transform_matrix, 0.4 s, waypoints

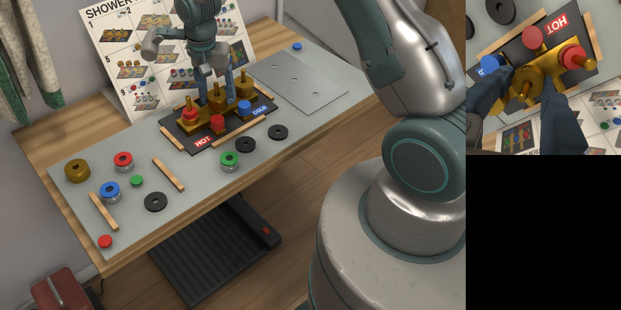R 590 49 78, 0 1 -100, 70 72 0, 51. Camera -152 469 773, 57 -38 -73, -58 -81 -4
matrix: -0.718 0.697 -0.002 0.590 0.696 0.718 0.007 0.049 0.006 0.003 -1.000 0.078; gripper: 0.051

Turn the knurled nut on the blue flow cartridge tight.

matrix: 0.190 0.982 0.006 0.598 0.982 -0.190 -0.011 0.026 -0.009 0.008 -1.000 0.077; gripper: 0.040
